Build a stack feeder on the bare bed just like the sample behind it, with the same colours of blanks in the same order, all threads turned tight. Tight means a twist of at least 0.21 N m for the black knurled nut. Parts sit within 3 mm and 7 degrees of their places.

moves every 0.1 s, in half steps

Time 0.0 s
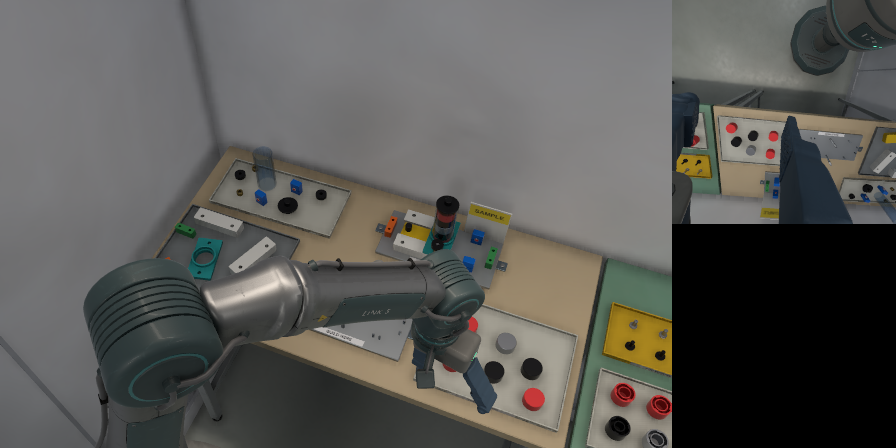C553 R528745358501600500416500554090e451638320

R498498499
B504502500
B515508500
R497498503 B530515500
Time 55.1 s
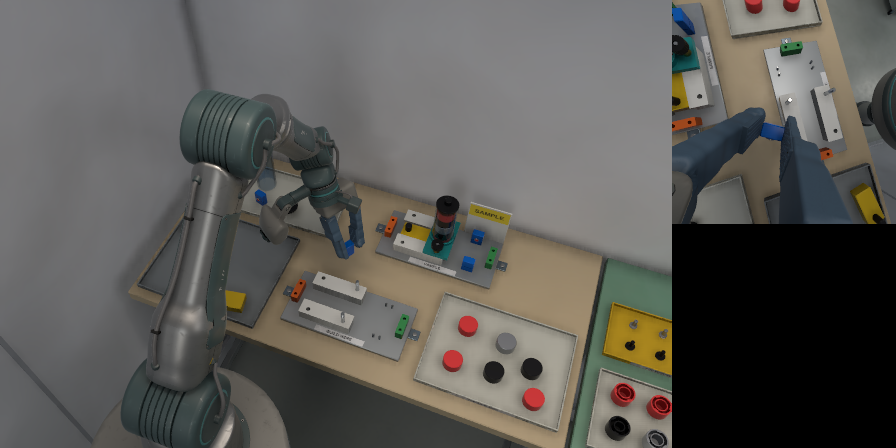C553 R496791448525591469422501438025e458662406

R535508392498582500500
R537512392500582500500
R537522392500580500500
R535530399500574500500
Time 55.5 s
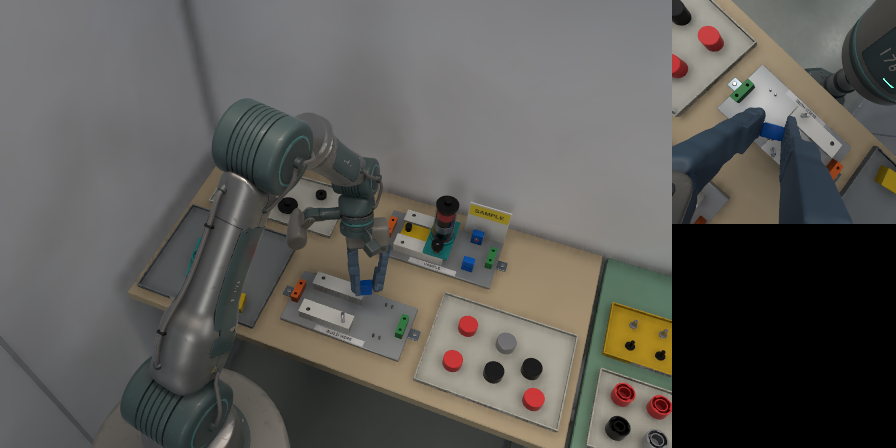C553 R504794424501592460400500498025e470661399

R526544420498562500500
R517552444498548499500
R507552471500532498500
R501542489500518498500
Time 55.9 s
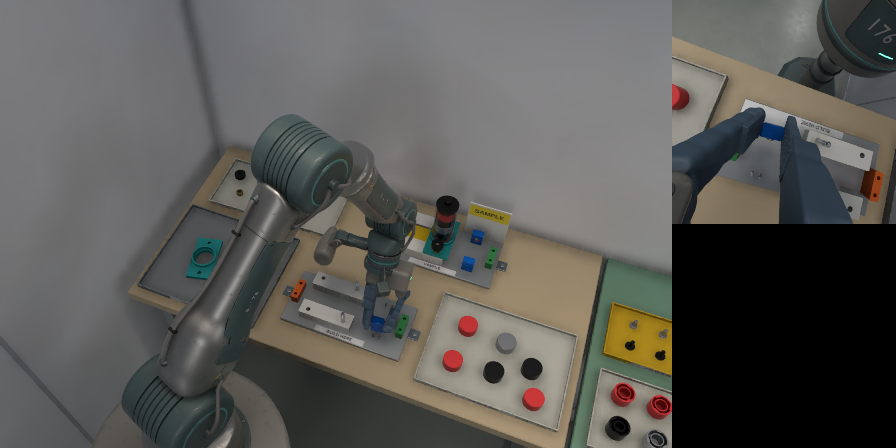C553 R508803412487591461405500532025e482666397

R497522497
R496506499500502500500
R498498499502500500500
hold
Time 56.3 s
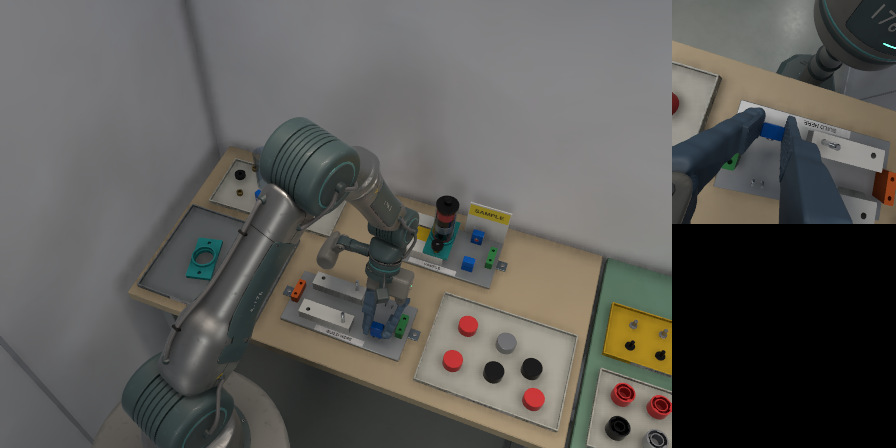C553 R508807411485591462407500537025e484668398

hold
hold
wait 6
R494498501
hold
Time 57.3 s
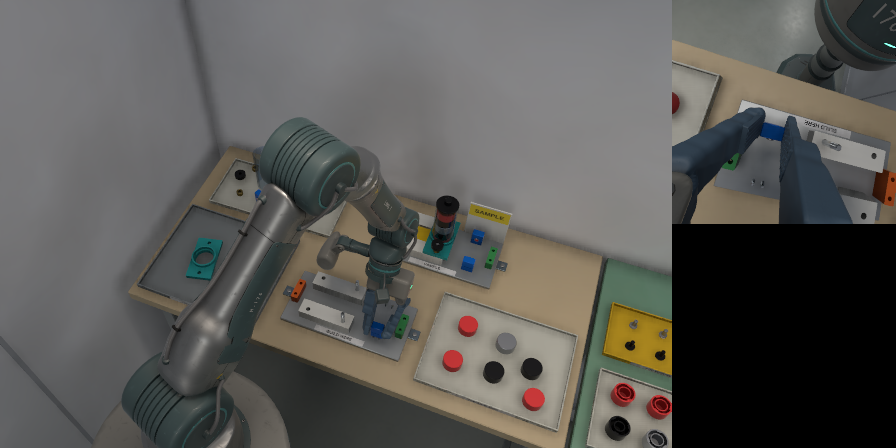C553 R508807411485591462407500537025e484668398

hold
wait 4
R500500498
R499504496
R499506496502502500500
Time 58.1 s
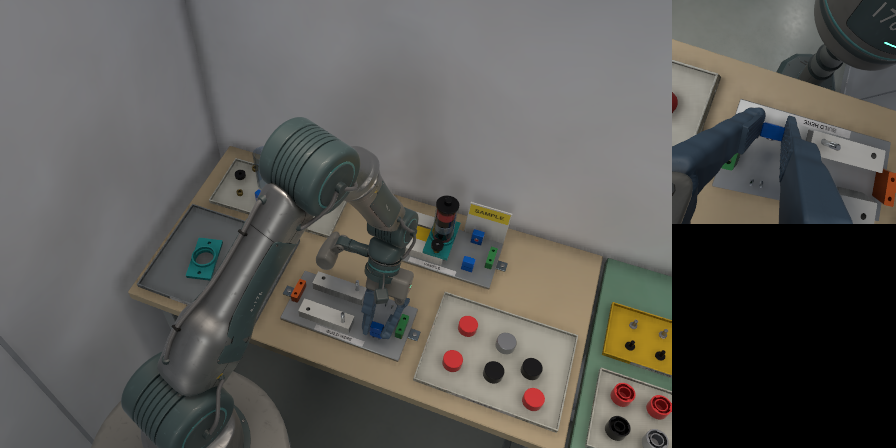C553 R508808411485591462407500537025e484668398

R497508497
R498508499
R498510499
R498510499
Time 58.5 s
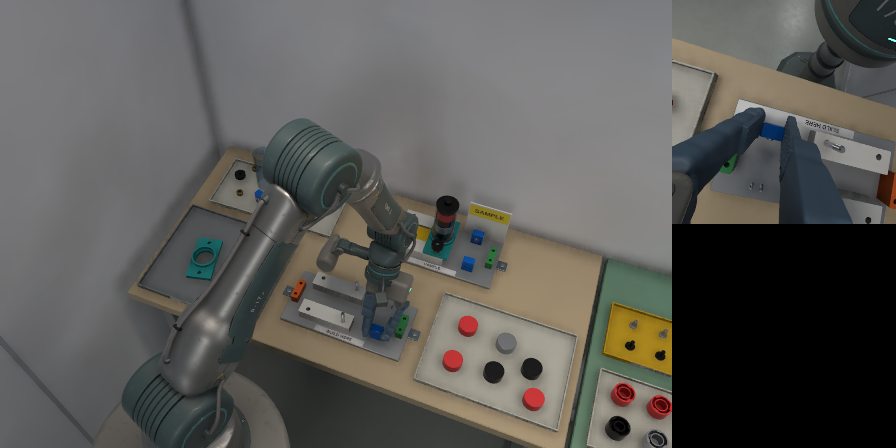C553 R508809411485592463407500538025e485669399

R498508499
R498508499
R498508499
R500506498
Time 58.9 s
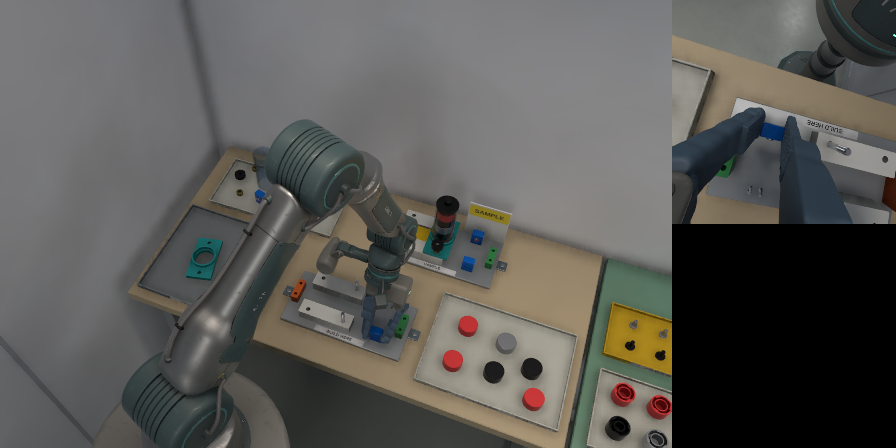C553 R508812411485592463407500537025e485670399

R498498499
hold
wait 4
R500498498500500500510
R500498498500500500507
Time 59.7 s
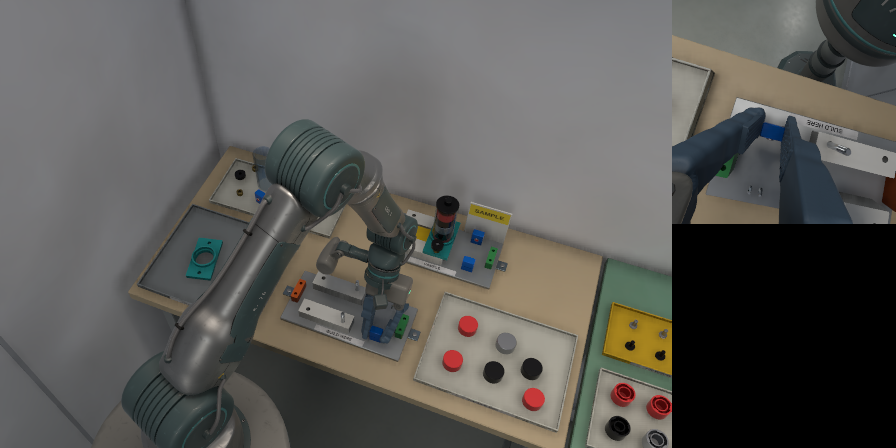C553 R508812411485592463407500537025e485670399

hold
hold
hold
R498494499
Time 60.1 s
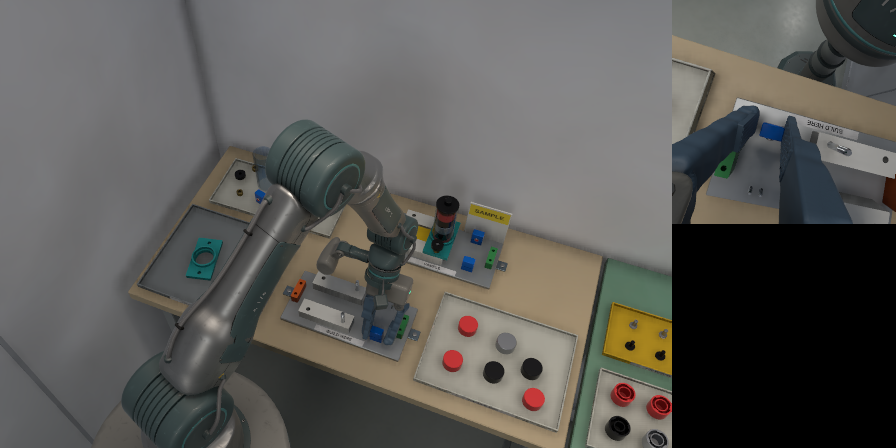C553 R508812411485592463407500538032e485670399

R496486501
R496468501
R495450503
R487442514501502498500
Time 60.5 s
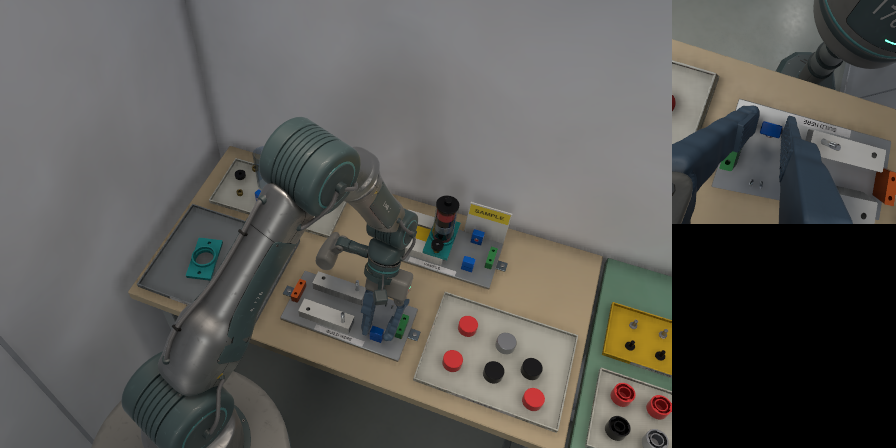C553 R508806411485592463407500538032e483667397

R475446533503502497500
R457458558505504497500
R442468582507506496504
R429476598509508494500
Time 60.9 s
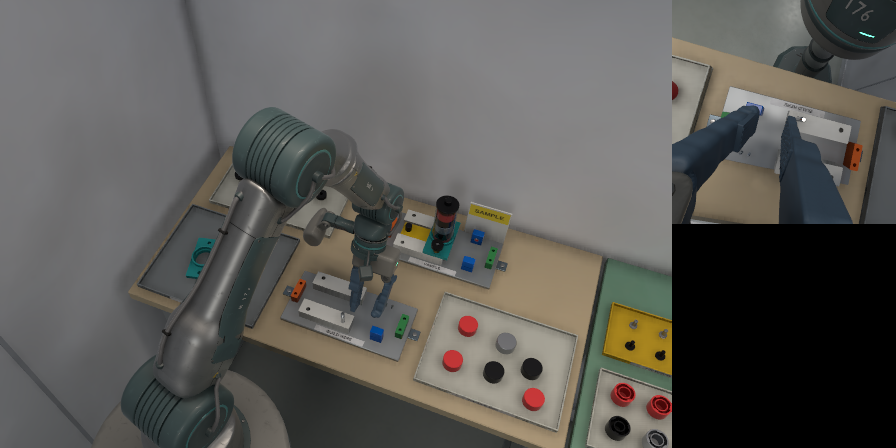C553 R500798422486593467408501540032e474662397

R423482605509508494500
R420488608511508493500
R422492610513508493500
R422496610515510492500
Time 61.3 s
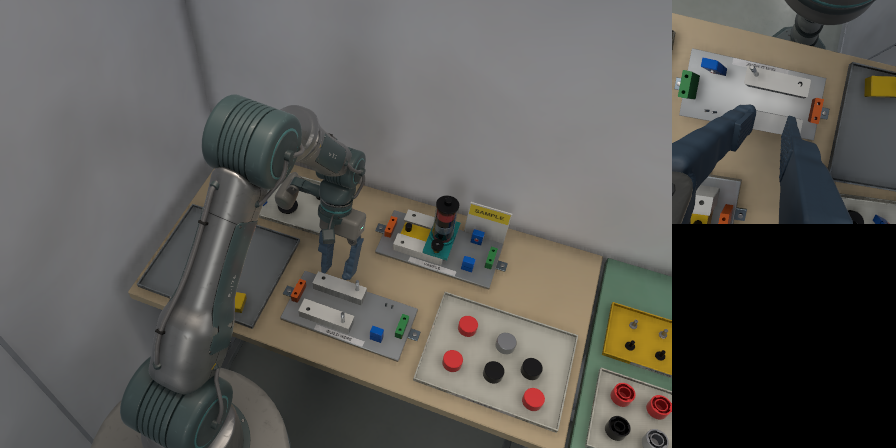C553 R485795444490596474411503545036e463662404

R422498610515510494500
R422500610515510494500
R422500612515510494500
R422500612515510494500
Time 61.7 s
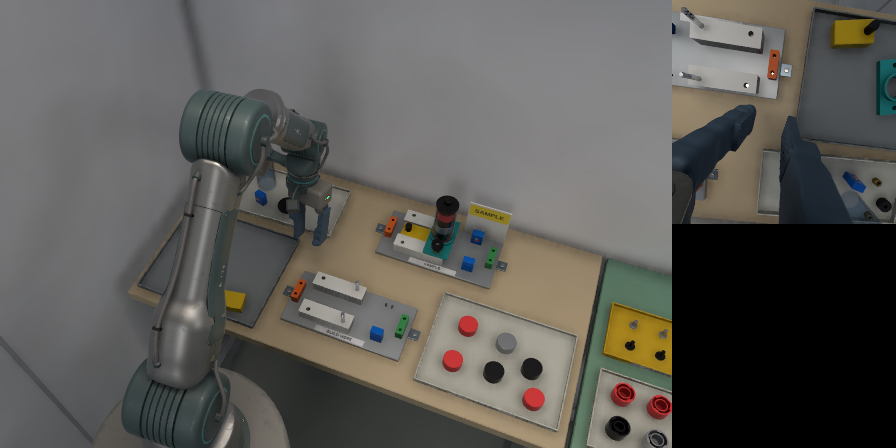C553 R469795467493598483414503551036e454665412

R424502611515508494500
R424504609515508494500
R424508609515508494500
R425512607513508495500
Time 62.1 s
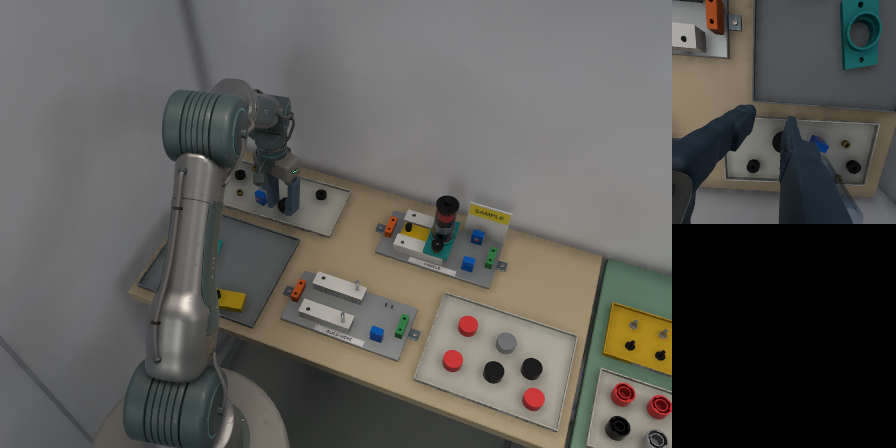C553 R454796489497600492418502557036e445672420

R432518599514506497500
R444526582512504497500
R459532560510504498500
R476536535
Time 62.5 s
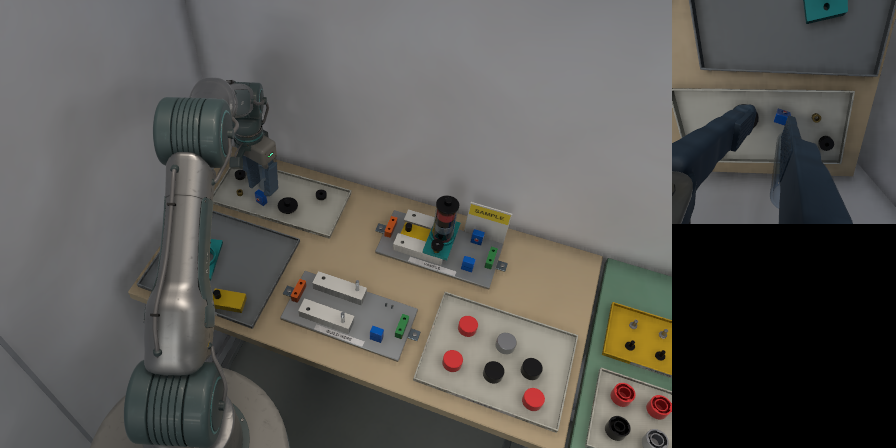C553 R442801506500600498420501560036e438683429

R491534515
R499520502
R501506498
R501498498502500500500
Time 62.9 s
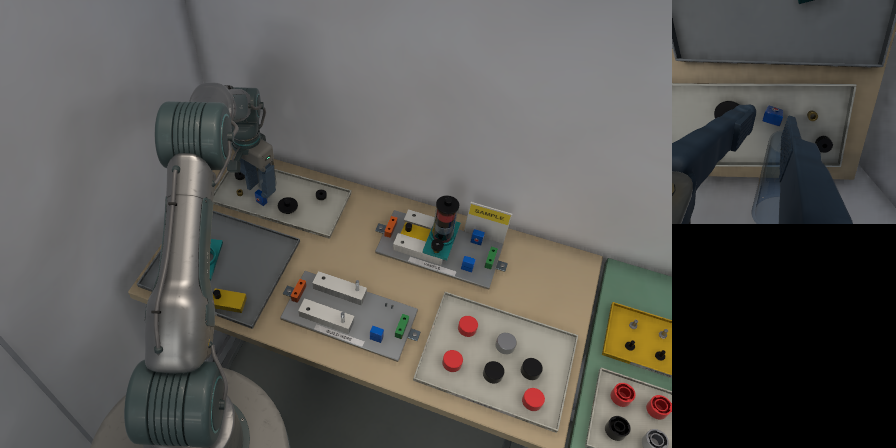C553 R440806509500600499420500560036e437686431

hold
hold
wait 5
R501496496
R503496495
